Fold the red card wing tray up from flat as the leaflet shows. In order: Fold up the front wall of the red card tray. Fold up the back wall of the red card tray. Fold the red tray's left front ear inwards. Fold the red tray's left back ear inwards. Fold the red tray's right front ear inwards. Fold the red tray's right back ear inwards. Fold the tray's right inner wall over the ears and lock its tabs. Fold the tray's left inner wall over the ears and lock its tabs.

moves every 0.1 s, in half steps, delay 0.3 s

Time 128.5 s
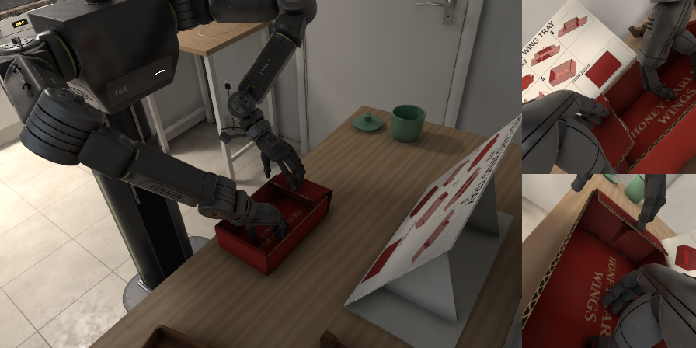C538 R484666408500600500585500553036t512515604i518565605m503563605r489564602l476565592e416570380 L496652439514598484436521574081t512510603i519411604m503410605r489410602l477412586e514568508

Rm500503501 L505524509511550508500e504520557
Rt499488502 L506524515511550506500m503507503e503512551
Rt499488501m500503501 L510522518509550505500m503510503e502502543
Rt499487501 L512518516507542505500m502513503e500498526
Rt499488501 L508514511505528505500m502515503r499506502e500498514
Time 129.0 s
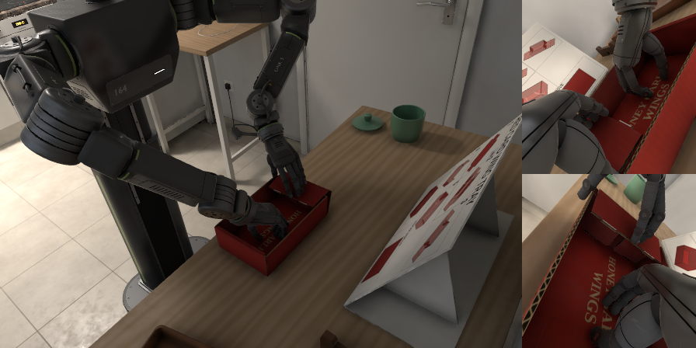C538 R485666408501600500585499553027t513523604i517563605m503562605r489564602l476565592e416570380 L497655438508599485463517592081t512510603i518410604m501404603r489408602l477412586e516572520

Rt499489501 Lm501517503r500507502e500496500
Rt499490501 Lm501518503r500508503
Ri500499500 Li499502501m501519503r500508503
Rt500493500i500498500 L497514504m500519504r500509503
Li500502500m500519503
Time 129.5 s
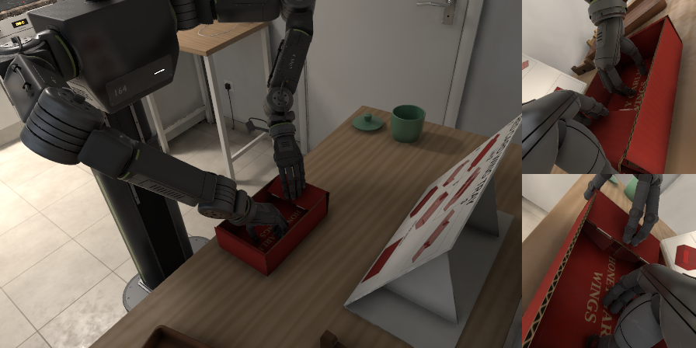C538 R485666408500600500585500553035t512516604i518564605m503563605r489564602l476565592e416570380 L498656440503599485489515598081t513511603i518410603m504403603r489406601l477412586e516573527

Rt501496500m500502501 L497514504508500503500t500494502i500506502m499516503r501509502l500501501
Rt501498500 L506514499510512503500t500491501i500508501m499512501r501508501l500503502
R496514499t501500501m500503501 L515512494512528504500t500496501i500508501m499510501
Rt501501501 L522512489512540504500i500506500m499509501l500503502
Rt501502500 L526512488514546502500t500502500i500507501m499509502r500508501l500503502
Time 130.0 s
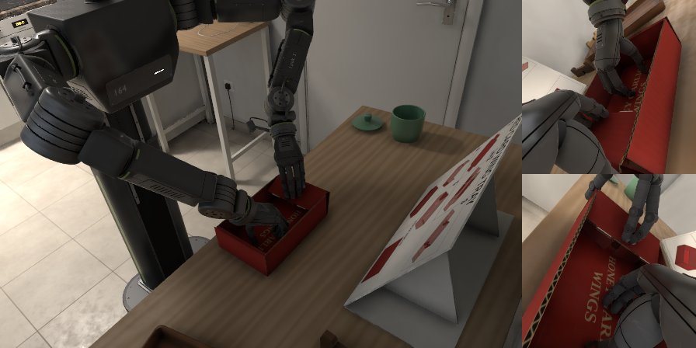C538 R485666408500600500585500553041t512510604i518564605m503563605r489564602l476565592e416570380 L498656440503599485490516598081t512510603i517412605m505406604r489408601l477412586e516573527

Rt501503500i500497501 L526512486514548502500i500507501m500509502r500507501l500504502
Rt501504500 L527512482514548500500i500507501r500507501l500504502
Rt501505500 L525514481512546498500m500508501r500507501l500504502e484466415
Ri500497500 L523514481512546498500i499505500m499507501r500506501l500504502e484484427
Rt501505499m500501500 L521514483512542498500i499505500m499507501r499506500l500504502e485496435
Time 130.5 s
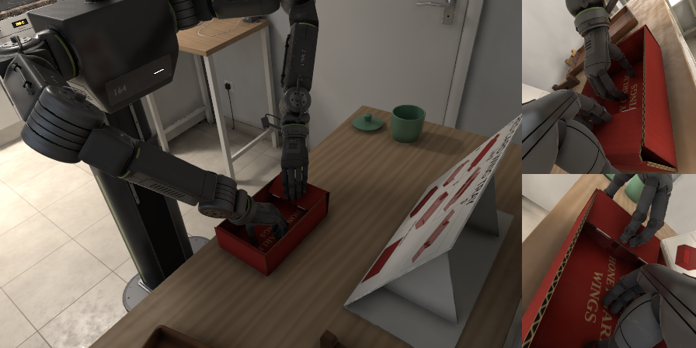C538 R485666408500600500585500553041t512510605i518564605m503563605r489564602l476565592e416569380 L502656438499599488517512598078t512506605i518419605m504413604r490415601l477418589e515564518

Ri500496499 L519514482515538496500i499505500m499507501r499505500l500504501e486504443
Rt501505499 L512516486513524496500i499506500m499507501r499505500l500505501
L506520487511512495500i499506500r500506500l500504500
Rt501503500m501500500 L501522490511502495500i499506500m499506501r500506500l500501499
Rm500499500 L501524492511498495500i499507501m499501501r500506501l500499499
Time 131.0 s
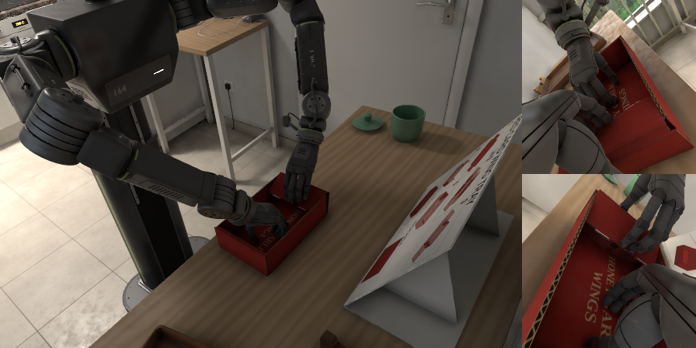C538 R485666408501600500585499553037t513515604i518564606m503564605r489564602l476565592e416570380 L505656435497600493548507587072t512506605i519424605m504419604r490423602l477426592e513560506

Rt501503500 L499526492511498495500i499507501r500506501l499497498
Ri500495499 L501528494511498495500r500506501l499497498
L501530494511498495500i499506500l499497498
L503530496511498494500t500494501i499503500m500502499r500501501l499492498
R498512500i500498500m500498500 L504532501513496494500t500492501i499503500r499501501l499493498
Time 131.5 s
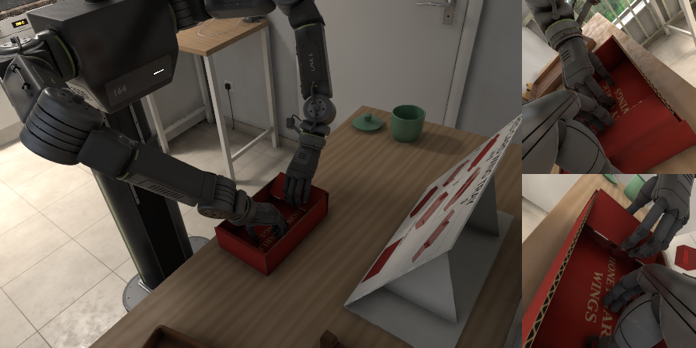C538 R484666408501600500585499553036t513515604i517564605m504564605r489564602l476565592e416570380 L505657432499600497554503584067t512506605i519429605m503423605r490428601l478432594e512560501

R498508500t501502501i500502501 L509534505t500493501m500503500e496514485
Ri500503501m500497501 L511534508511498495500t500495500i499503501e497516490
R500508500t502500501i500504501m500497501 L513536510m500502500l501500500e499520492
R502508500 L515540510t500498500i499504501m500502500l500501500e499522494
Rt502498500i501503500m501497500 L516542512t500498500i499505501m500502500e501526496
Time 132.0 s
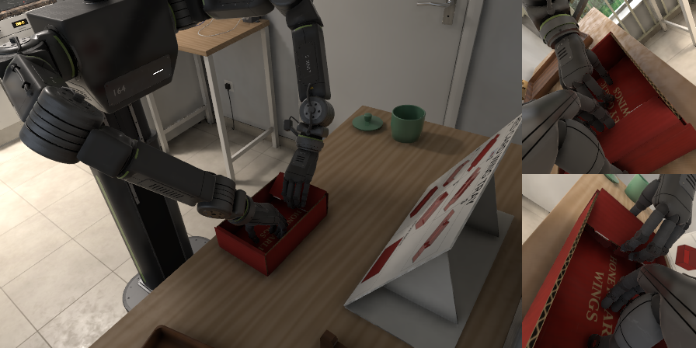C538 R484666408500600499585500553033t512517604i517560605m503565605r489564602l476565592e416569380 L504657431502600500554499584057t513499606i519433604m503425605r490430601l477426592e511560499

Rt502497500 L518544513e499524494
Ri501502500 L520546515e499524494
Rt502497500 L520548515510496497500r499502502l500501500e499526494
Rt501497500i500501500m500499500 L522550517m500503500r499502502
R508504499t501497500 L508504499500500502500r499502502e499496496
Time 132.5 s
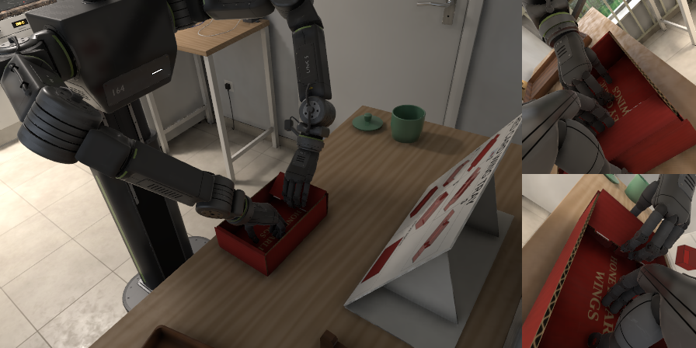C538 R483666408500600500585500553033t513518605i518564605m504563605r489564602l476565592e416569380 L505658432502600500555499584054t513495606i519431604m503425605r490428601l477427592e512562501

Rt500497500 L507504497i498509501e497494492
Rm500501500 Ll500501500e496490487
R498504500500500500500i499501500 Lt500499500i499506500m500502500r500501500
Li499505500m500502500
Rt499500501i499500501m499502501 Lt500499500
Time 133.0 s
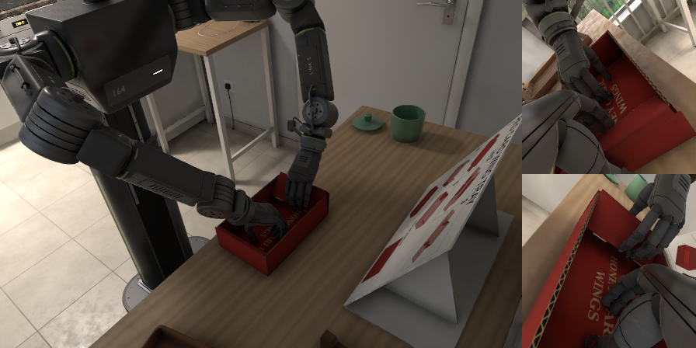C538 R485666408500600500585500553035t514515604i518564605m504561605r489564602l476565592e417569380 L506659432501600498555502584052t513494606i518433605m503427605r490428602l477428592e513564504

Lt500498500i500504500m500502500r500501500
R498504502i500498500 Lt500497500
Rt499500500m500501500 Lt501496500i500504500
Ri500498500 Lm500501500r500501500
Ri500499500 Li500505499m500502499
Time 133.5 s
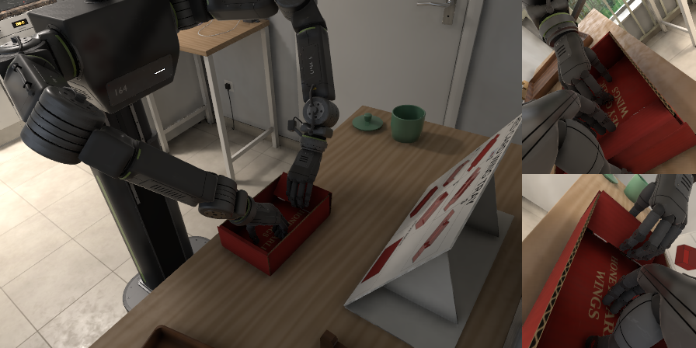C538 R485666408500600500585500553037t513515605i517565606m503563606r489564602l476565592e416569380 L506658432501600499555501584049t512494606i517437605m503430605r490429602l477429592e512563503

R500512502 L501498496504500499500t500495499i500505499m500503499
R504520503t499501499m500501500 L503496492508498497500t500493499m500503500r500501500l500501500
R504522503 L501496490513498496500t500491499i500505499m500503500r500502500e488490468
Rt499504499 L499494490515498494500t500488499i500507499m500505500e486484468
L497496490511500494500t500486498i500508499m500506500r500502500l500501500e490490474
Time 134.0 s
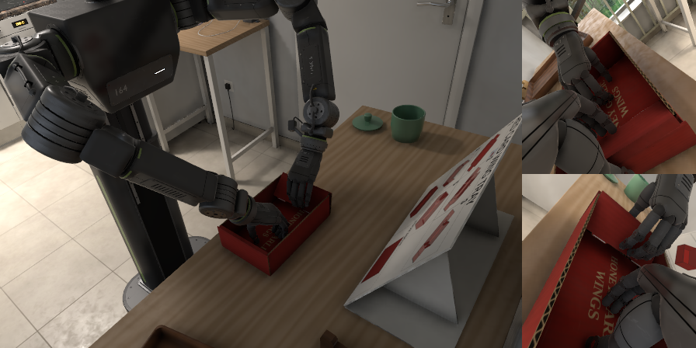C538 R485666408500600500585500553037t513514605i517563606m503563605r489564602l476565592e417569380 L506658432501600499555500584044t513493605i517440605m503432605r490430602l477429592e512562502

Rt499507500i501503501m500503501 L497496492t500485497i500507499m500506499r500502500e494494485
Rt499508500i501504501 L497496492502500498500t500482497i500506499m500505499r500502500
Rt498509500 Lt500480496i500506499m500504499r500502499l500501500
Rt498511500i500506501 Lt501478496r500503499
Rt498512499m500504501 Lt501477495m500502500
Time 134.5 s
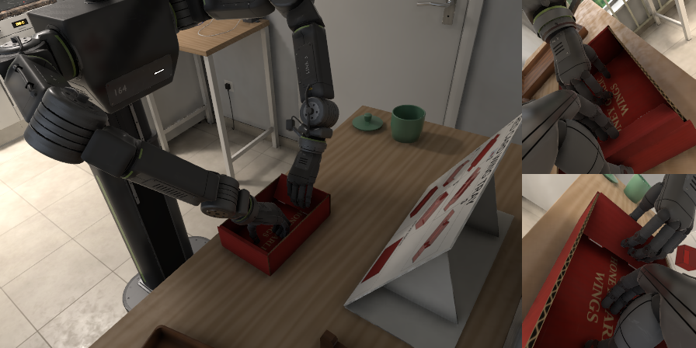C538 R486666408500600500585500552038t513510604i517560605m503562605r489564602l476565592e417570381 L507658431505600507554492584033t513489605i518448604m503440604r490433602l477430592e510560497

Rt498513499i500507501 Lt501476495r500502500l500501500
Rt498513499 Lt501475494i500504499m500501500r500502500
Rt498514499i501508502 Lt502474494m500501500r500502500l500501500
Rt497515499m501504502 L495498493t502473493i499504498r500502500l500501500
R496522501i501508501 Lt504471491i499510497m500506499r500502500l500501500
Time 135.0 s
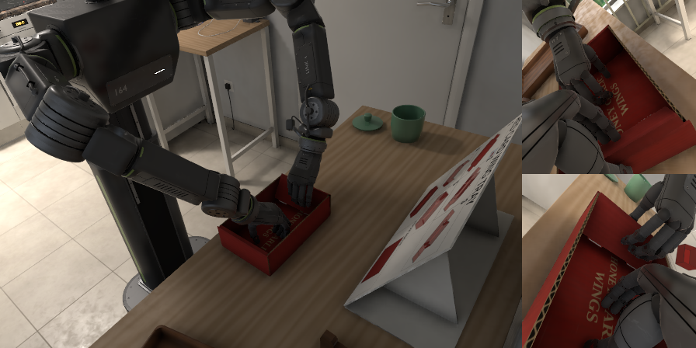C538 R486666408500600500585501552038t513511605i518560605m503563605r489564602l476565592e417570381 L507658431505600507554491584028t512488605i518451604m503444604r490436601l477432592e510560497

Rt501508499i500509501 L494500497t504472491i499511497m500506499r500502500l500502500e502506502
R494524501t502504499i500509501m500503501 L496502497t504472491i500511497m500506499r500502500e503512505
Rt503500500 L498502500t504473490i500511496m500505499r500502500l500502500e505512509
Rt503497500i500508501m499503501 L500504500t504474490i499513496m500505500r500503500e505512511
R494522499t502495501i501508501 L502506502t504473489i498515494m500505499l500502500e506516515
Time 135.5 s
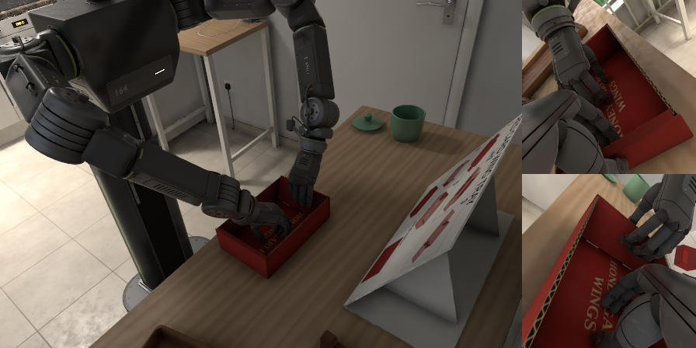C538 R486666408501600500585499552027t509524604i518562605m504564605r489564602l476565592e417570380 L507658431505600507554491584014t512479603i517456603m503449603r490440601l477433592e510560497

Rt501493501 L503510505498500502500t504472488i497517493m500505499r500503500e506520513
R494522499t501492501 L505512505t504470487i497518492m501506498r500503500l500502500e506520515
Rt500491501m500501501 L505514505t504470486i498518491m501506498r500503500l501502500e505520511
R494518499t499491501i500503500 L505518505i498520490m500507497r500503499l501502500e504522513
R496512499t499491501m500500501 L507522507t505470485i497521489r500503499l500502500e504524513
